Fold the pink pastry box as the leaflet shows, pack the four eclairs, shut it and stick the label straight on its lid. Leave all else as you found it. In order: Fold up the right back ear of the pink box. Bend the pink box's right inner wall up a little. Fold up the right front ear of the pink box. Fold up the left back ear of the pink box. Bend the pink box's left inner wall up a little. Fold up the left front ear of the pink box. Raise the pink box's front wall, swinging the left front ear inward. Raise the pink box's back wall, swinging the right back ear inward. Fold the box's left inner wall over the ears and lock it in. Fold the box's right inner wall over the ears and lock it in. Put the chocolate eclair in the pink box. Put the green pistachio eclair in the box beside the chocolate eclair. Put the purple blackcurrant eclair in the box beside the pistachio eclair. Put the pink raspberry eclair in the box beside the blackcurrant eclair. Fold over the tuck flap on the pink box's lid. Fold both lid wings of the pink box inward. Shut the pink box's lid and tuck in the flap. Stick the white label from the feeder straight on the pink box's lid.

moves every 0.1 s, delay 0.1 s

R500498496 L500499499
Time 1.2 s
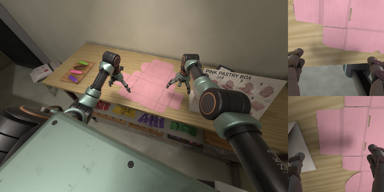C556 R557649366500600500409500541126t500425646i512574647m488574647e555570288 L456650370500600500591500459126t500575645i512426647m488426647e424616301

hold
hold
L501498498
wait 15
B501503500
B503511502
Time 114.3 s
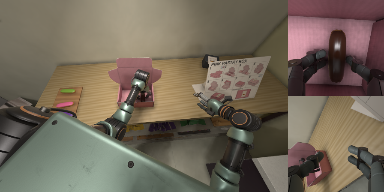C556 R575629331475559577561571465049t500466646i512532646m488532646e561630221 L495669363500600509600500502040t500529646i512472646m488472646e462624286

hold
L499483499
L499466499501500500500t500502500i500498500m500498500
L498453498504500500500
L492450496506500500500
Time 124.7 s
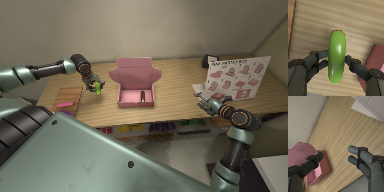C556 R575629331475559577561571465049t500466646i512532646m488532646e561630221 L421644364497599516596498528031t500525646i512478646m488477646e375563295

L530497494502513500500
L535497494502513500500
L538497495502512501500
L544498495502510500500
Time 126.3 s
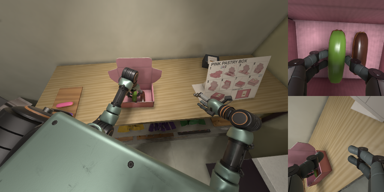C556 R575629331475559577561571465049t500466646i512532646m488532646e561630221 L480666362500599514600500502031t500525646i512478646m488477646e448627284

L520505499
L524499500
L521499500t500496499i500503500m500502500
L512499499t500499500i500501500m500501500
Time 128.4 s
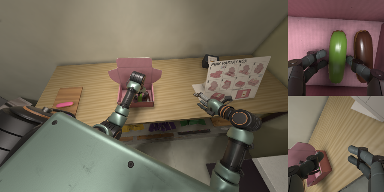C556 R575629331475559577561571465049t500466646i512532646m488532646e561630221 L490669363500599514600499502040t500530646i512472647m488473646e457626283

L499473499501500500500t500501500i500499500
L498457498503500500500i500498500m500498500
L496450497505500500500
L483458497505500500500t500501500i500498500m500498500
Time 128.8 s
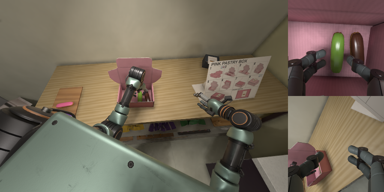C556 R575629331475559577561571465049t500466646i512532646m488532646e561630221 L489653362501598518600499502042t500530646i512471647m488471646e458626284

L465474497
L450487498
L445494499500500500500t500501500i500499500m500499500
L444497499
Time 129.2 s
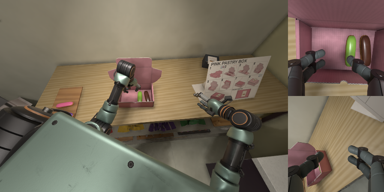C556 R575629331475559577561571465049t500466646i512532646m488532646e561630221 L471646362500598521600499502044t500531646i512470647m488470647e437625288

L445497498
L448494499500498500500
L451491500499496499500
L454486502498493499500
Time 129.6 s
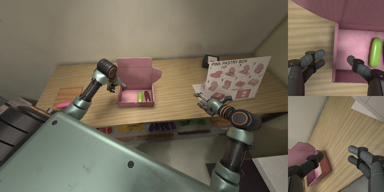C556 R575629331475559577561571465049t500466646i512532646m488532646e561630221 L449644362500598521600499504045t500532646i512469647m488469647e403611290

L456481503497489499500
L460479504497487499500
L465481505498487499500
L468484505498487499500
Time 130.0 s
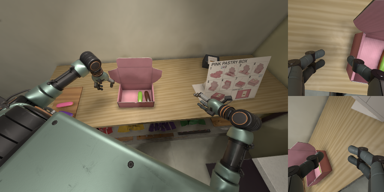C556 R575629331475559577561571465049t500466646i512532646m488532646e561630221 L433637364498599517598498521045t500532646i512469647m488469647e381584294

L469486505497487499500
L473491504496489500500
L474495504496490501500
L474497504496491502500
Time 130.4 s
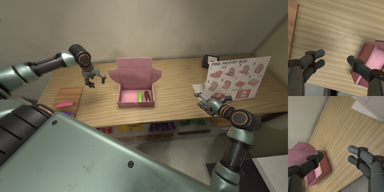C556 R575629332475559577561571465049t500466646i512532646m488532646e561630221 L421634366496599511593499538045t500532646i512469647m488469647e375562297

L469499504495490503500
L462504505495486502500
L455510507496483501500
L455514507498482500500
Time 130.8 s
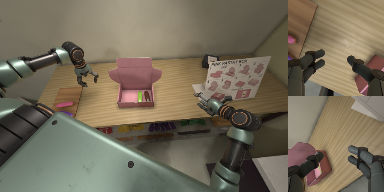C556 R575629331475559577561571465049t500466646i512532646m488532646e561630221 L408635369493600504585504552045t500532646i512469647m488469647e375560298

L461519505500482499500t500501500i500499500m500499500
L465521504502482499500
L467524503503481500500
L469524504502482501500
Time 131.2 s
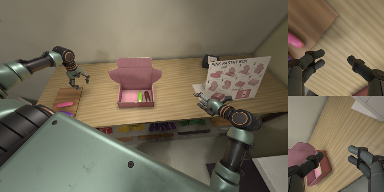C556 R575629331475559577561571465049t500466646i512532646m488532646e561630221 L390645372493600503566502575047t500532646i512469647m488469647e375565296

L474522503500484501500
L488512501
L497503500500498501500
L501498499
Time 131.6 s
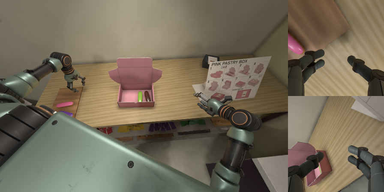C556 R575629331475559577561571465049t500466646i512532646m488532646e562630221 L383652373493600501555503584047t500532646i512469647m488469647e378576295

hold
hold
hold
L501498498
hold
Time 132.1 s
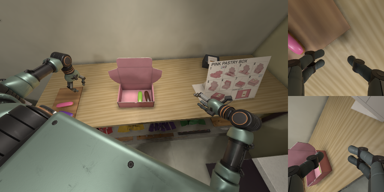C556 R575629331475559577561571465049t500466646i512532646m488532646e561630221 L383652373492600501555503584047t500532646i512469647m488469647e378576295

hold
hold
B500498503
B502492513
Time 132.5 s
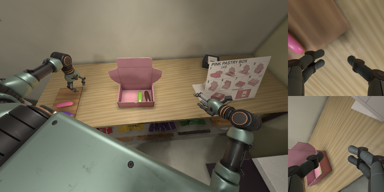C556 R575629331475559577561571465049t500466646i512532646m488532646e561630221 L383652373492600501555503584047t500532646i512469647m488469647e378576295

B506483530
B510474547
B513466560
B515462566
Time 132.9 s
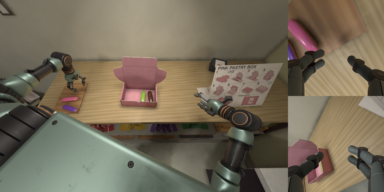C556 R576629331475559577561571465049t500466646i512532646m488532646e563630221 L384652373492600501555503584047t500533646i512469647m488469647e379576295

L501498498 B515461569
B514464565
B511470555
B508477542
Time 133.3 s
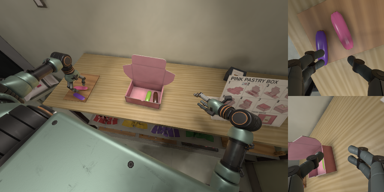C556 R574629332475559577561571465049t500466646i512532646m488532646e560630222 L383651373492600502555503584047t500533646i512469647m488469647e377576295

B505487524
hold
hold
hold
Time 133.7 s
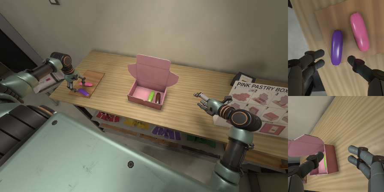C556 R575629331475559577561571465049t500466646i512532646m488532646e561630221 L383651373492600501555503584047t500533646i512469647m488469647e377575295

hold
hold
hold
hold
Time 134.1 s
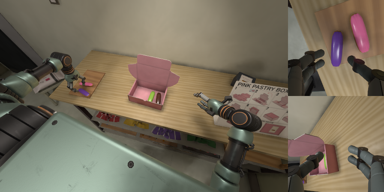C556 R575629331475559577561571465049t500466646i512532646m488532646e561630221 L383651373492600501555503584047t500533646i512469647m488469647e378575295

hold
hold
hold
L500514499
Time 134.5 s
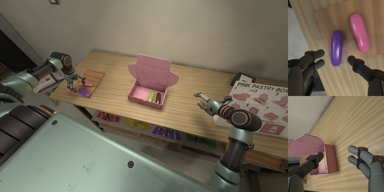C556 R575629331475559577561571465049t500466646i512532646m488532646e561630221 L383652373492600501555503584047t500533646i512469647m488469647e378575295

L500529499
L501533498
L500525499
L500520498
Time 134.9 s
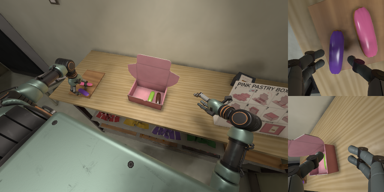C556 R575629331475559577561571465049t500466646i512532646m488532646e561630221 L383664373493600501555503584047t500533646i512469647m488469647e384588295

L501515498
L501509498
L500502499
Lt500495500i500505500m500505500
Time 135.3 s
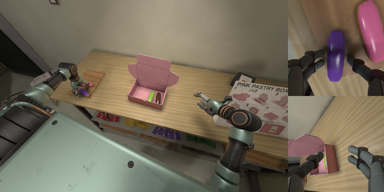C556 R575629332475559577561571465049t500466646i512532646m488532646e561630222 L383667374493600502555502584046t500532645i512469647m488469647e385591295

hold
Li500505500m500505500
Lt500495500i500505500m500505500
Lt500495500i500505500m500505500
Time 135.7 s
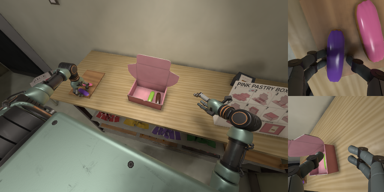C556 R575629332475559577561571465049t500466646i512532646m488532646e561630221 L383667374493600502555502583038t500529645i512474647m488474647e385591295

Li500505500m500505500
Lt500495500i500505500m500505500
Lt500499500i500505500m500505500
Lt500497499i500501499m500501499
Lt500494498i500503499m500503499
Lt500492498m500503499
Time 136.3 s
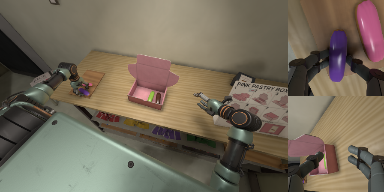C556 R575629332475559577561571465049t500466646i512532646m488532646e561630222 L383667374493600502555502583033t500528646i512479647m488478647e385591295

Li500504499
hold
Lm500504499
L499497497t500493499
L499489497
L500476499
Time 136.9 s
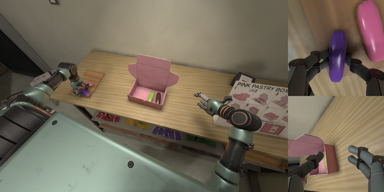C556 R575629331475559577561571465049t500466646i512532646m488532646e561630221 L383666373493600502555503584029t500525645i512479646m488479646e385589294

L500462499i500505499m500505499
L500452498
L500446498
L501454498
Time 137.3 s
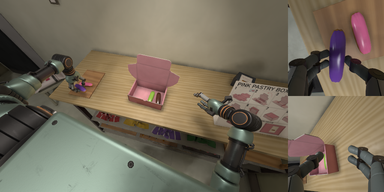C556 R575629331475559577561571465049t500466646i512532646m488532646e561630221 L383649373492600502555503584028t500525645i512480647m488479646e377572295

L501475498
L501492498t500493498i500505498
hold
hold
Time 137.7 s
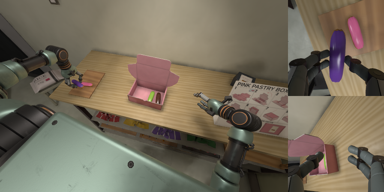C556 R575629331475559577561571465049t500466646i512532646m488532646e561630221 L383643373492600501555503584028t500525645i512480646m488480646e375562297

hold
hold
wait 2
B500499501
B500498503
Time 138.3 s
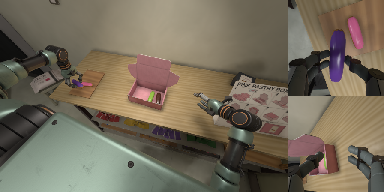C556 R575629331475559577561571465049t500466646i512532646m488532646e561630221 L383643373492600501555503584028t500525645i512480646m488480646e375562297

L501498497 B500497505
hold
hold
hold
